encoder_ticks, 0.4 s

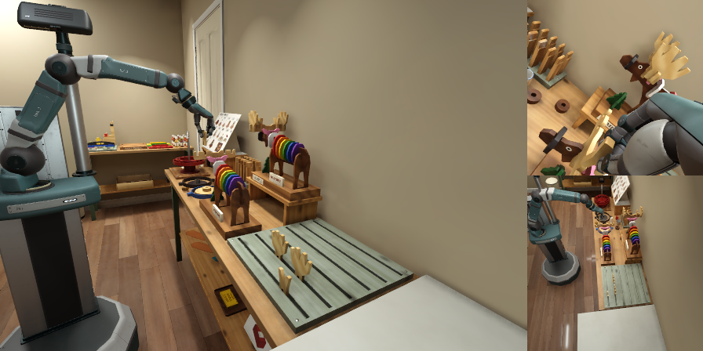R joints -75 21 78 43 -1, 210 610 1130, 1 0 -100, 25 97 0, 4, tips 15 37 125, 25 55 126, 6 57 125. Torso joints 574. Base. Camera 1249 97 1254, -74 62 -26, 63 77 3
1196,2290,2940,2538,2040,4,15,37,125,25,55,126,6,57,125,574,0,0,2048

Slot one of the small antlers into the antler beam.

1198,2290,2975,2495,2042,0,18,51,121,22,46,123,6,52,123,574,0,0,2048
